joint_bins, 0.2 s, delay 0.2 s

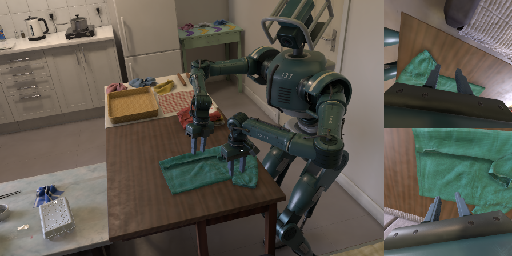R joints 94 13 -97 87 85 -80 -31, 499 3 909, 17 2 -98, -95 -27 -17, 34. L joints 78 51 -79 114 84 -91 -25, 420 192 899, 3 -6 -100, 100 5 2, 36. Torso joints 349. Base. Camera 890 1117 1656, -28 -83 -48, -93 36 -9

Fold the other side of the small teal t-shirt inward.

126 121 127 116 127 128 96 79 126 128 128 132 126 128 149 84 128 128 128 128
